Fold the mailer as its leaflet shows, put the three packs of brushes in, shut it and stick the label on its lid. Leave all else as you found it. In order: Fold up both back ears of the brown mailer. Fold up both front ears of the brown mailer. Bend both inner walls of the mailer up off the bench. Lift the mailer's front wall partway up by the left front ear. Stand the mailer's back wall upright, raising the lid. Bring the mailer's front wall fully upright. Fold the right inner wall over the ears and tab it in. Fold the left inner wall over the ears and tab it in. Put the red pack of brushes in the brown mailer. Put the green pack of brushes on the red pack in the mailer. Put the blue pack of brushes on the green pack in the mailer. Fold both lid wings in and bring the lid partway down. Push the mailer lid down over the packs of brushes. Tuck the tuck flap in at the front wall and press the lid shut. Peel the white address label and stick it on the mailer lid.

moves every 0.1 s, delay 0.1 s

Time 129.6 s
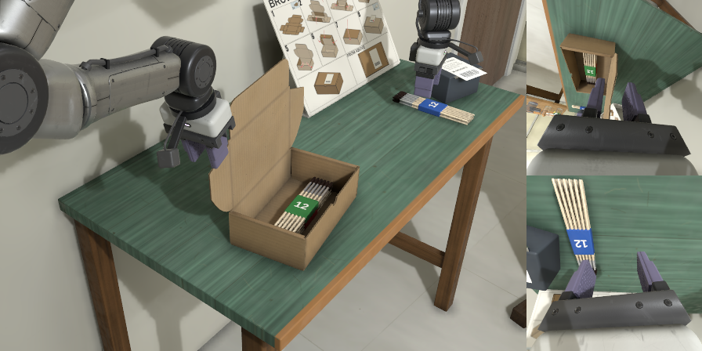C535 R597670582499600499452499412066e589548612 L478636457514596524413500549031e434566378

R523500529500514500500
R514500516500509500500
R506501507
R501501503500502500500
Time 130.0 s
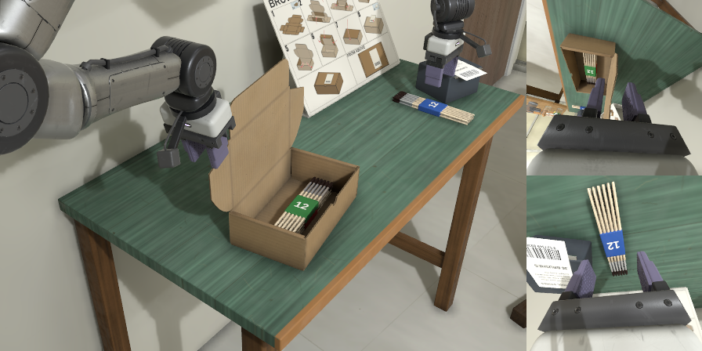C535 R606670593500600499438499422066e592545611 L478636457514596524413500549031e434566378

hold
hold
hold
R486509511500499500500
R474520521
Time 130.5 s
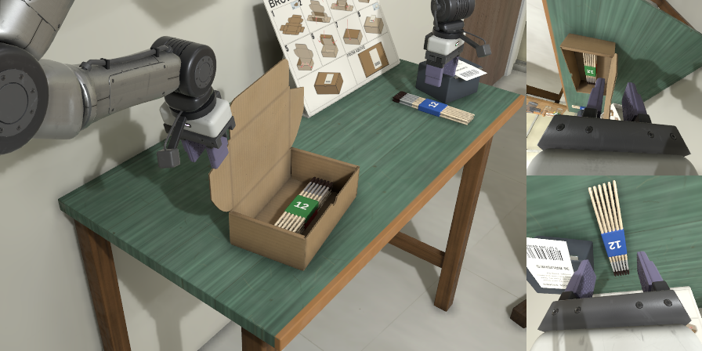C535 R606670593500600499436499423066e592545611 L478636457514596524413500549031e434566378

R476536519500499501500
R489546507
R499543498
R500531499501500500477
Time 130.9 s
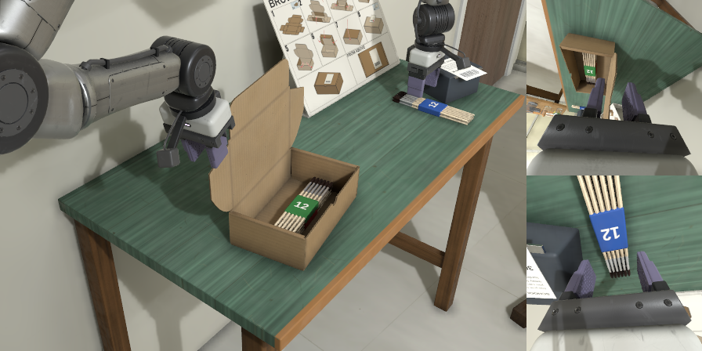C535 R598683600499600499437498422066e590556606 L478636457514596524413500549031e434566378

R503515502501500499500
hold
hold
hold
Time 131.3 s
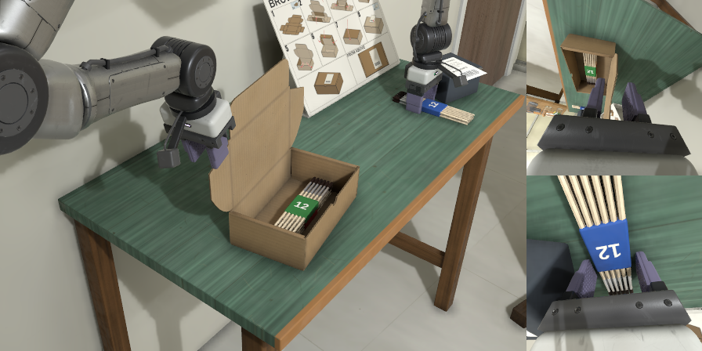C535 R599692600500600499437499422058e593564597 L478636457514596524413500549031e434566378

hold
hold
hold
R499487500500500501496
R499473500
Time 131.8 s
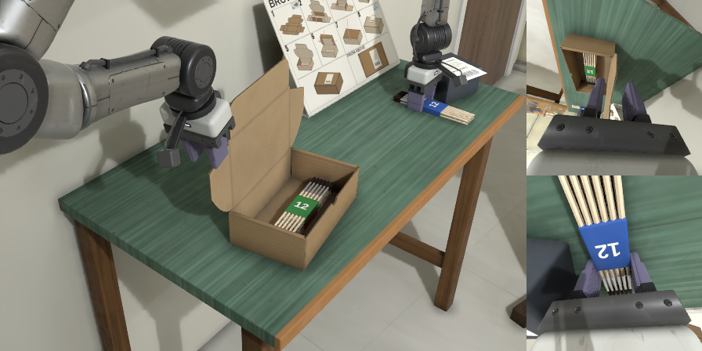C535 R599692600500600499437499422046e593564597 L478636457514596524413500549031e434566378

R500463501500499500500
R497456496499498499500
R492453487499495500500
R482467472500489500500
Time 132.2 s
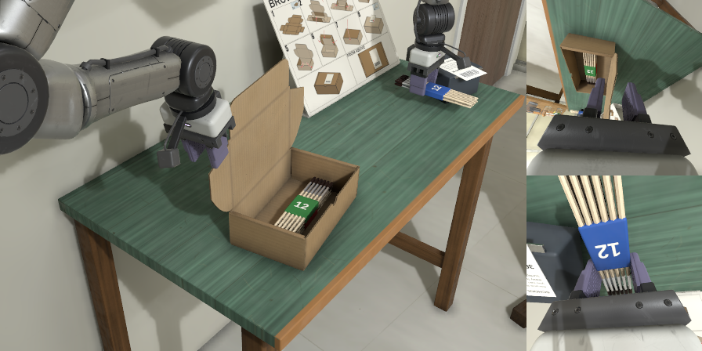C535 R598677599499600499438499421046e589551610 L478636457514596524413500549031e434566378

R471485456500483500500
R463497446500479500500
R462500445499478500500
R463501445499477500500
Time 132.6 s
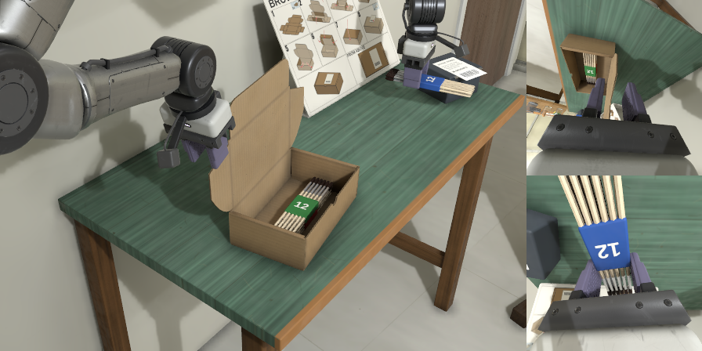C535 R589668586500600500453500412046e586546615 L478636457514596524413500549031e434566378

R462501445500477500500
R462501444500477500500e485534489
R462500445500478500500e482537487
R462500445500478501500e480539483
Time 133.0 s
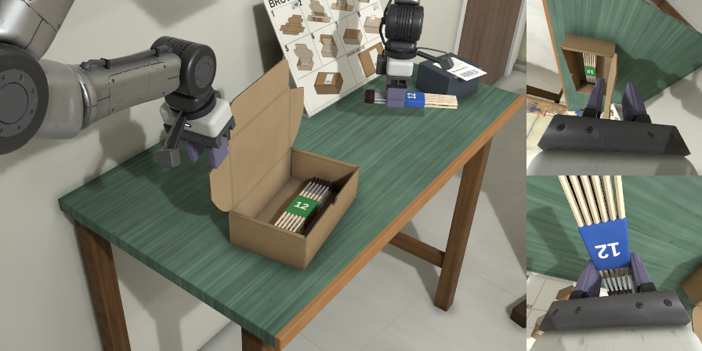C535 R574668563500600500484500401046e581559611 L478636457514596524413500549031e434566378

R462500445499478500500
R462500445500477500500
R462500445500477500500
R463501445500478500500e467541469
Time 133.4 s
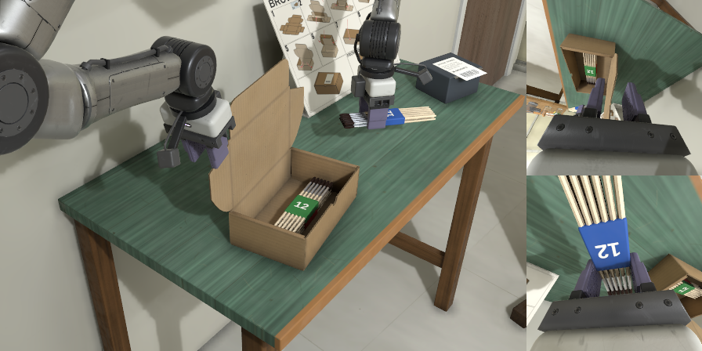C535 R555668537500600499521499402046e572575603 L478636457514596524413500549031e434566378

R463501445500478500500e462540466
R462500446500478500500e460537463
R463499445500478500500e459533459
R462500445500478500500
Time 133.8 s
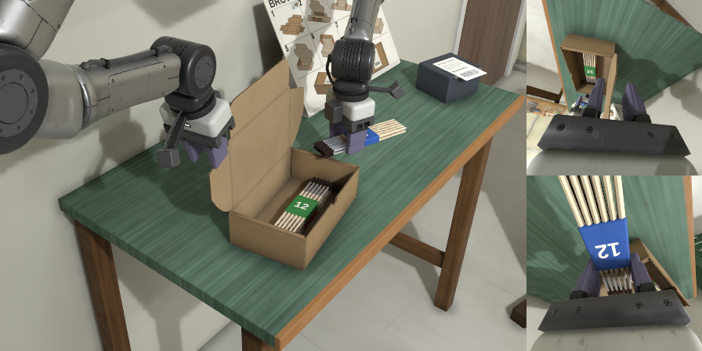C535 R540668514500600499552499414046e557592589 L478636457514596524413500549031e434566378

R462500445499477500500
R463500446499478500500
R466500450500480500500e457514455
R472500459500484500500
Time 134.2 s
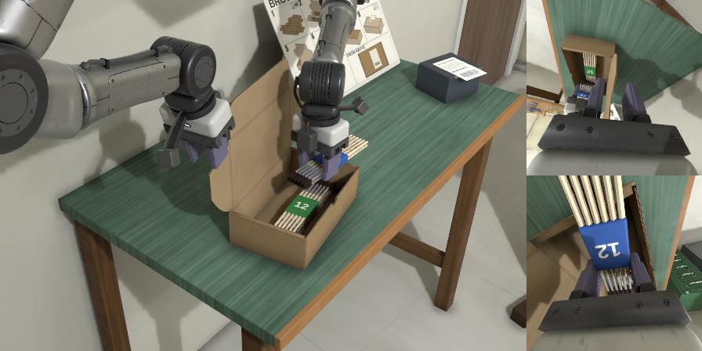C535 R524668491500600499577499436046e539603570 L478636457514596524413500549031e434566378

R479499471500488500500
R490499485500493500500
R496500494500497500500
R499500499
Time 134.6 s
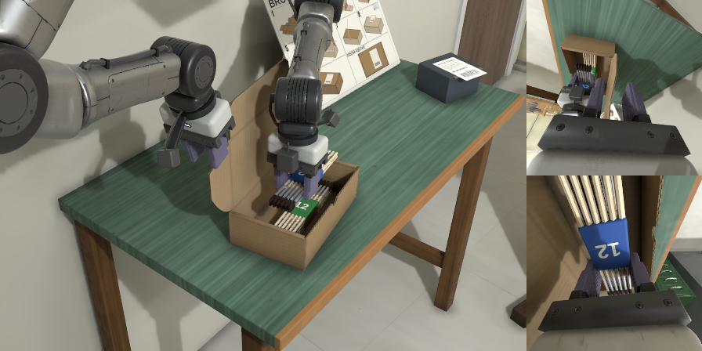C535 R514668478501600500587499451046e528605557 L478636457514596524413500549031e434566378

R499500499
hold
R500500500
R500504501
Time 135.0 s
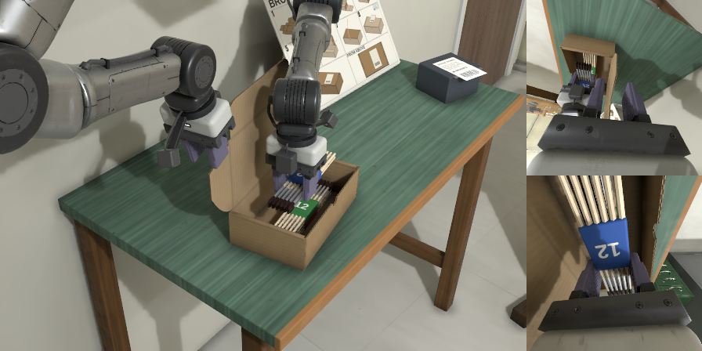C535 R514668478501600500588499452046e527605557 L478636457514596524413500549031e434566378

R499520501
R499534501
R499534501
R500525501500500500514
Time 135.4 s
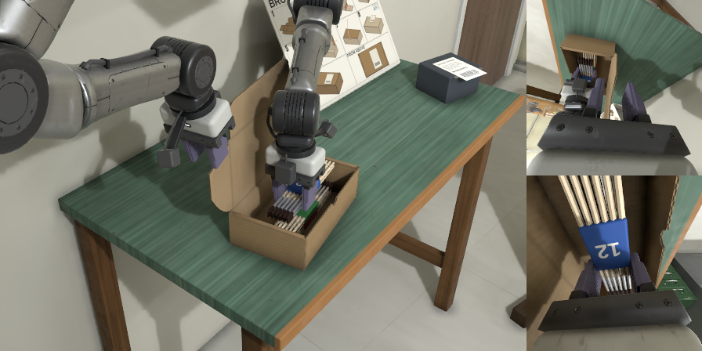C535 R514676478501600500588499452046e528605555 L478636457514596524413500549031e434566378

R500512500
R500504499
hold
hold
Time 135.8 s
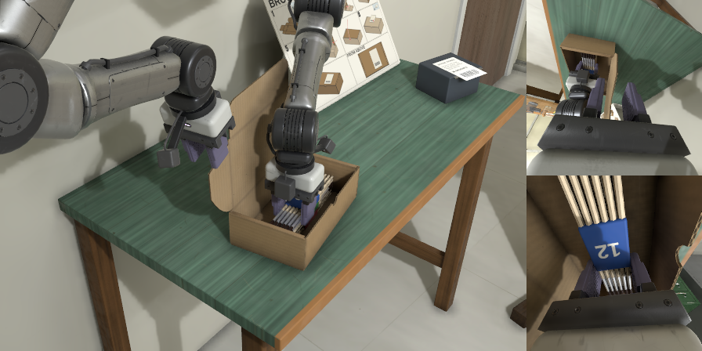C535 R514683478501600500588499452049e528606553 L478636457514596524413500549031e434566378

hold
hold
hold
R501481500e497499508
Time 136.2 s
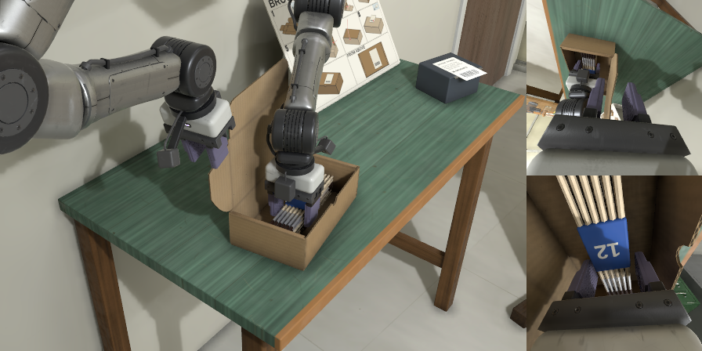C535 R514683478501600500588499452060e528606553 L478636457514596524413500549031e434566378

R502463502500500500470e498499515
R506455510499500501500e503497526
R512457521497500501500
R518462535496500502500
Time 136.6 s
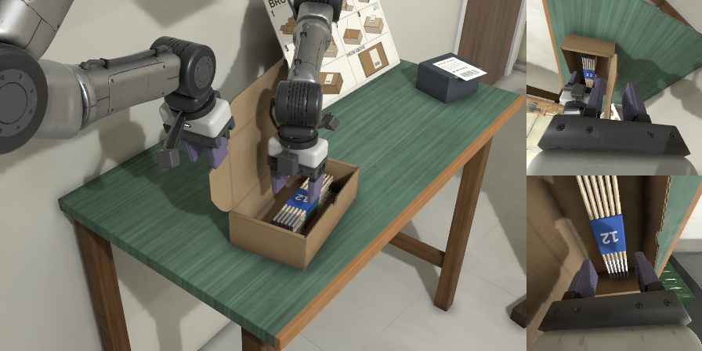C535 R515671479500600499588499452060e528605559 L478636457514596524413500549031e434566378

R522467545495500503500
R524469549495500503500
R525469549495500503500e523475559
R524469549495500503500
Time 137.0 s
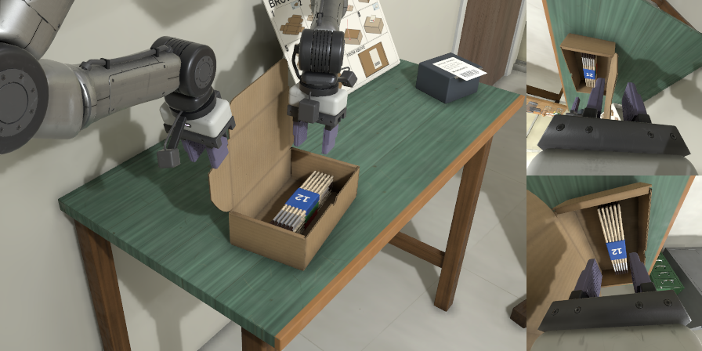C535 R525654499496600491588499452042e537599580 L478636457514596524413500549031e434566378

R523470549494500503500
R521471548494500502500
R513473546494500503500e523453551
R492479541495500503500
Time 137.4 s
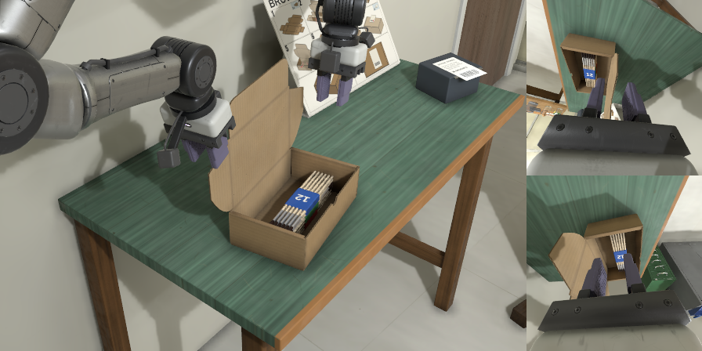C535 R534642519492598483588499452030e548584604 L478636457514596524413500549031e434566378

R471487535495500502500
R465492526495500501500
R472495518496500501500
R484498510
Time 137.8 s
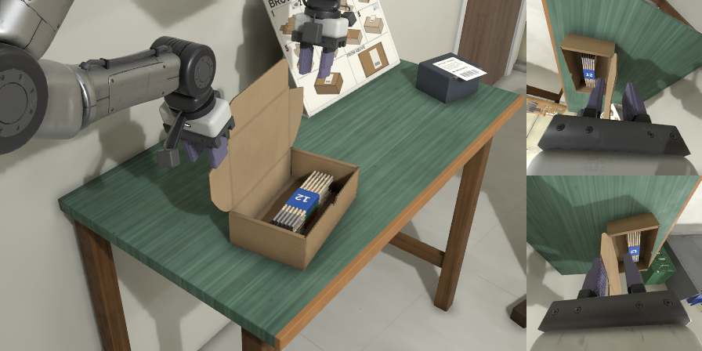C535 R525636531489597477588498452030e549569619 L478636457514596524413500549031e434566378

R492499504
R498500501
hold
hold
hold
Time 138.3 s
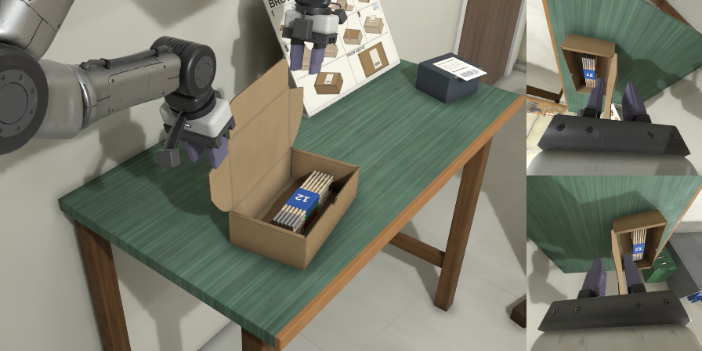C535 R520636534489596475588498452030e547567621 L478636457514596524413500549031e434566378

R498515496e491507496 L501515505500500499500
R495529493499500499500e486515491 L503529509499499498500
R495532492e488517489 L503532509
R497526493 L503526507
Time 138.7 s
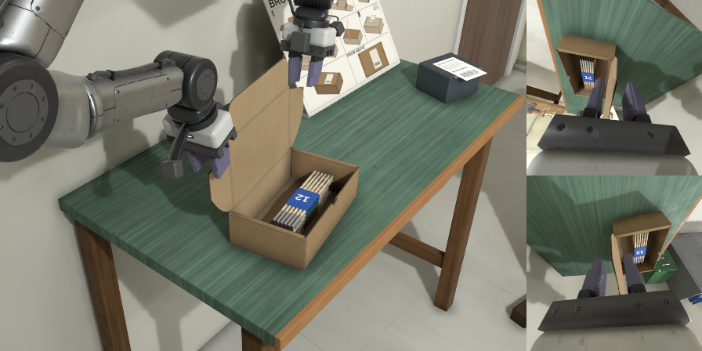C535 R519644532489596474588497452030e544570619 L479643459515596523412502548031e435569381

R499518495 L503518504
R498512497500500500470 L502512503500500500470
R499506499
hold
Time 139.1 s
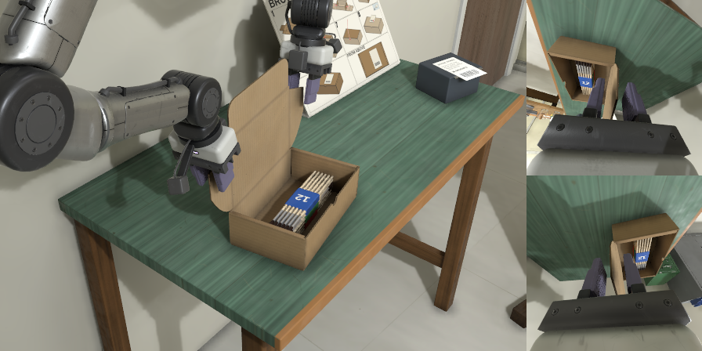C535 R518651530490596474588497452030e542574616 L480650461515596523412502548031e437574384

hold
hold
hold
hold
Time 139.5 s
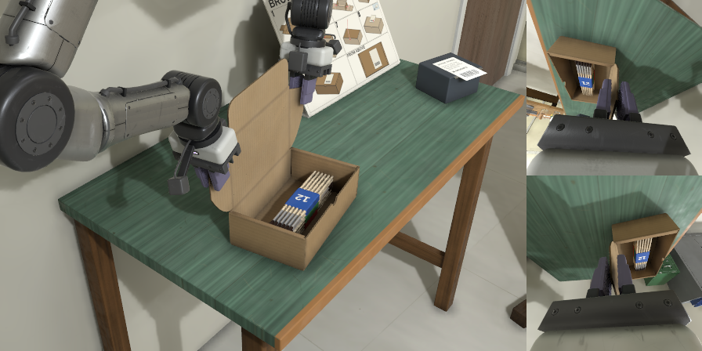C535 R518651530490596474588497452009e542575615 L480650461515596523412502548008e437574384

hold
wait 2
R500500500500500500500
R502500499500503500500 L502500499500496500500
R503500498500508500500 L503500498500492500500
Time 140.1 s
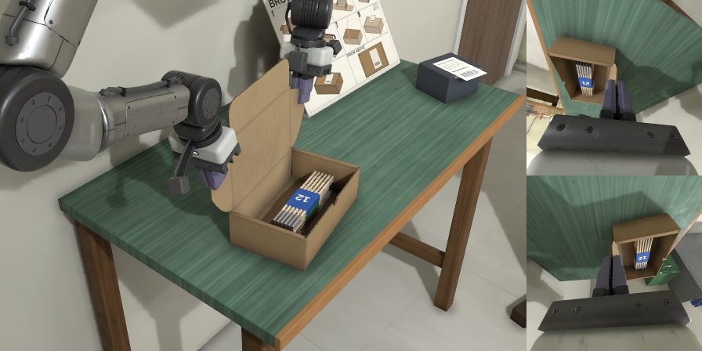C535 R518651530489596474588497452002e542575615 L480650461515596523412502548002e437574384

R506500496501515501500 L507500497500485501500e513500494
R508500494501522501500 L509500497500479501500
R510500491501529501500 L513501497501472501500
R511500489501534501500e532512479 L516501497501466502500
